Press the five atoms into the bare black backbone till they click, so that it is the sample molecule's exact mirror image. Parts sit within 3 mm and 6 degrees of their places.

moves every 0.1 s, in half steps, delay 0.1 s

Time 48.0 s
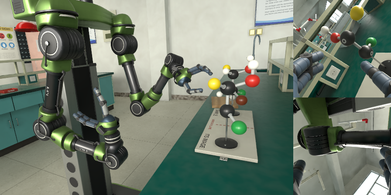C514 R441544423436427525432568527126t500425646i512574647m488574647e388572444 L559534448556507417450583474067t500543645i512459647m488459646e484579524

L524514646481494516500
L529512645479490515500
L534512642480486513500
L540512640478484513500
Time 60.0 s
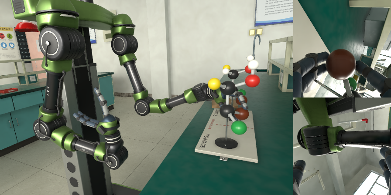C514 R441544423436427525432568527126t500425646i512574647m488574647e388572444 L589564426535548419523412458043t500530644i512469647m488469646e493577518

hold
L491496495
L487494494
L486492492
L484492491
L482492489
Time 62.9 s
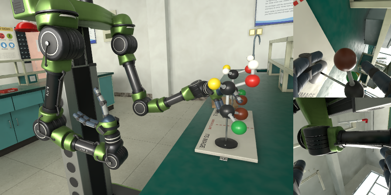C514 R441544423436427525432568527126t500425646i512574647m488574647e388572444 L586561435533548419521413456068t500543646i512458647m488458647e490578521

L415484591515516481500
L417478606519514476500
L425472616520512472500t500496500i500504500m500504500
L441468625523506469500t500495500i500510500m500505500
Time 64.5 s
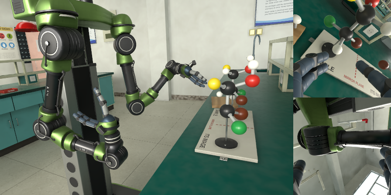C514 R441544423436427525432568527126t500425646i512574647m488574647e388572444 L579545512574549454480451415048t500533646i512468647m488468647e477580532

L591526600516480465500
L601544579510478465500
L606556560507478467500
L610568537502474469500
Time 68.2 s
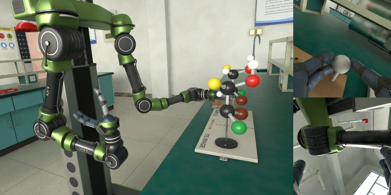C514 R441544423436427525432568527126t500425646i512574647m488574647e388572444 L627576530598517489495466406026t500522646i512479647m488479647e489579534

L498486499t500485494i500511496m500514495
L498476499t500480492i500513495m500517494
L498462499i500513495
L498454499t500482493
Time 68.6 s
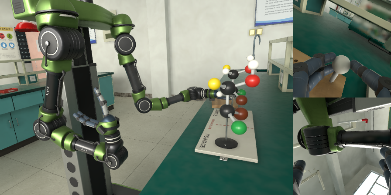C514 R441544423436427525432568527126t500425646i512574647m488574647e388572444 L627573530598517489495466406023t500520645i512481647m488480647e490578535

L498450499
L498454499
L498466499
hold
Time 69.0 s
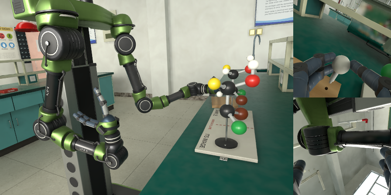C514 R441544423436427525432568527126t500425646i512574647m488574647e388572444 L627566530598517489495466406023t500520645i512481646m488480647e491578535

hold
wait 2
L497486512496500499500
L498470522492498498500
L500442537485496496500
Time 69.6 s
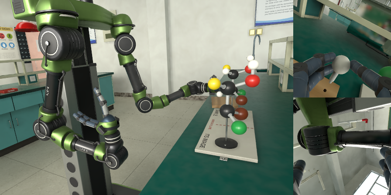C514 R441544423436427525432568527126t500425646i512574647m488574647e388572444 L627565530598517489495466406023t500520645i512481646m488480647e491578535

L501420548477492492500
L499394549468488487500
L494378546464484482500
L484368535463482477500
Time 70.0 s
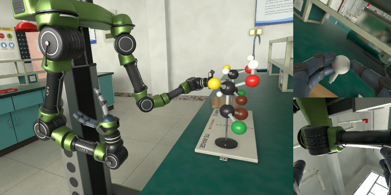C514 R441544423436427525432568527126t500425646i512574647m488574647e388572444 L628552537599511491497454411023t500520645i512481646m488480647e493578537

L475362522462482473500
L464362504462482471500t500481493i500516494m500518494
L455364490462482471500t500478491i500518493m500520493
L445370473462482471500t500476490i500519492m500522492
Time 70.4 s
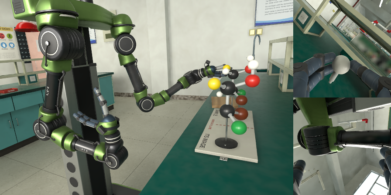C514 R441544423436427525432568527126t500425646i512574647m488574647e388572444 L624530541600497500498437423023t500520645i512481646m488480647e492578535

L439374458464484473500
L432382444463486475500
L429390433461488477500
L426402422460490481500
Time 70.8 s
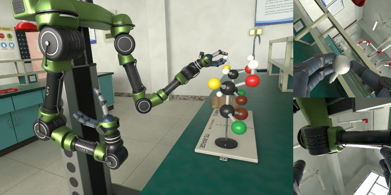C514 R441544423436427525432568527126t500425646i512574647m488574647e388572444 L616512536598485510495424435022t500520645i512481646m488481647e489579533

L425414409459492484500t500481493i500515495m500517494
L425428396459496491500t500483494i500513495m500516494
L427440387457500497500
L432456378457502505500
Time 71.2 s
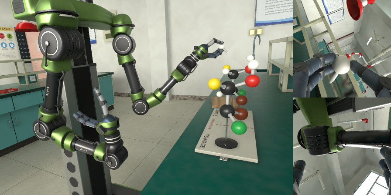C514 R441544423436427525432568527126t500425646i512574647m488574647e388572444 L604497520596480519490411456023t500521645i512481646m488480647e487579527

L437470373458506509500
L445488369460508516500
L450504366463508523500
L454516365467508528500t500480492i500515494m500518493
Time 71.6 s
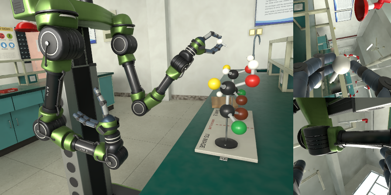C514 R441544423436427525432568527126t500425646i512574647m488574647e388572444 L594492499597490520494403478023t500521645i512481646m488480647e489578519

L456528366470508533500
L457538368474508534500t500479492i500516494
L456546372477506537500t500478491i500517493m500519492
L453552377481506540500t500476489i500519492m500521491
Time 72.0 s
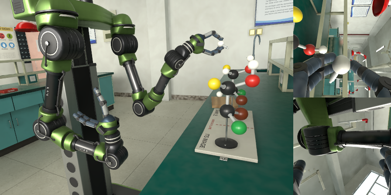C514 R441544423436427525432568527126t500425646i512574647m488574647e388572444 L588498477598510516511401494022t500520645i512481646m488481647e492575507

L450556380482504543500
L447562384484504543500t500476490
L443566389486502544500
L442570393488502542500
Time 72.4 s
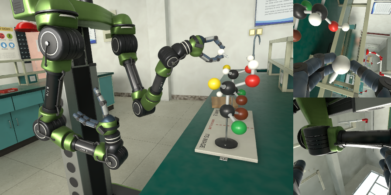C514 R441544423436427525432568527126t500425646i512574647m488574647e388572444 L581506460594530513530405503022t500520645i512481646m488481647e492572498

L441572399489500540500
L446570408488500536500
L455564421490498530500
L469552440492500523500
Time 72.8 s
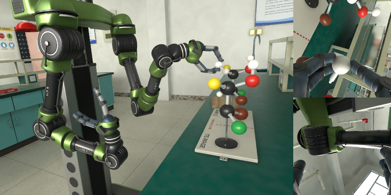C514 R441544423436427525432568527126t500425646i512574647m488574647e387572444 L571520441584553509552415509022t500520645i512481646m488481647e489568487

L481538457
L490522475496500507500t500482494i500515495m500517494
Lt500484494i500513495m500516494
hold
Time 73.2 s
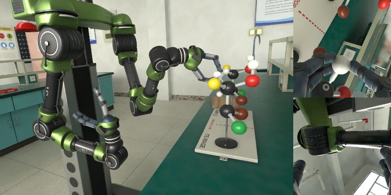C514 R441544423436427525432568527126t500425646i512574647m488574647e387572444 L568526434580560508559420512023t500521645i512481646m488481647e489567484

Lt500483494
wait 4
L498500506
hold
hold
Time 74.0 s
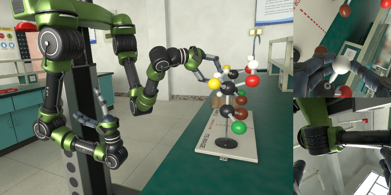C514 R441544423436427525432568527126t500425646i512574647m488574647e388572444 L568526434580560508559420512023t500521645i512481646m488481647e489567485

hold
hold
L499500496499502502500
L501502490
L500504485
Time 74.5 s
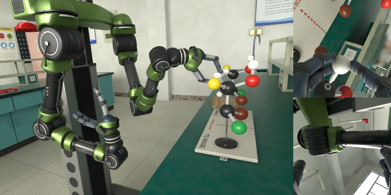C514 R441544423436427525432568527126t500425646i512574647m488574647e388572444 L568527433579561507560421512023t500521645i512481646m488481647e489567484

L500504485
L500504485
L500504485
L499504487
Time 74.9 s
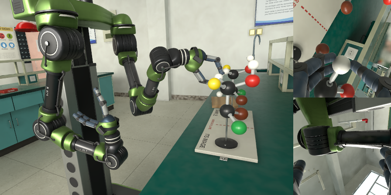C514 R441544423436427525432568527126t500425646i512574647m488574647e388572444 L568528431579561507560421512023t500521645i512481646m488481647e489566483

L499504489
L498504491t500482493i500514494
Lt500479492i500516494m500518493
L499502496500502500500t500477490i500518493m500520492
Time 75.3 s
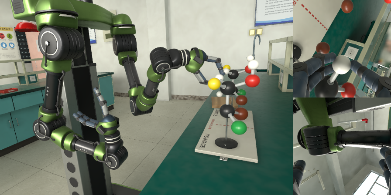C514 R441544423436427525432568527126t500425646i512574647m488574647e388572444 L568528429579561507560421512023t500521645i512481646m488481646e489565483

Lt500476490i500519493m500521492
L499500498
hold
L499502496
L498502491
L499504489
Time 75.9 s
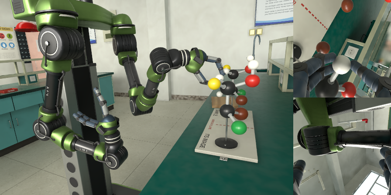C514 R441544423436427525432568527126t500425646i512574647m488574647e388572444 L568528429579561507560421512022t500521645i512482646m488481646e489565483

L499504487
L500506485
L498506483
L498506483
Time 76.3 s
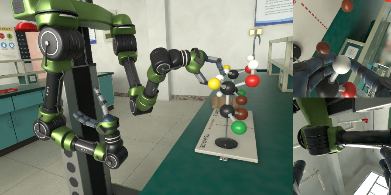C514 R441544423436427525432569527126t500425646i512574647m488574647e388572444 L568528428579560507559420512022t500521645i512482646m488482646e489565482

L498506483
L501504490
L499500498
L499498504
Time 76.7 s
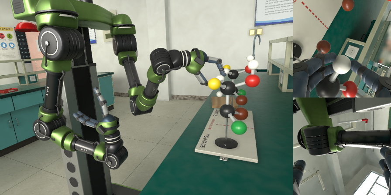C514 R441544423436427525432569527126t500425646i512574647m488574647e388572444 L568529428579560507560421512022t500521645i512482646m488482646e489565482

L498496508
L497496510
hold
hold
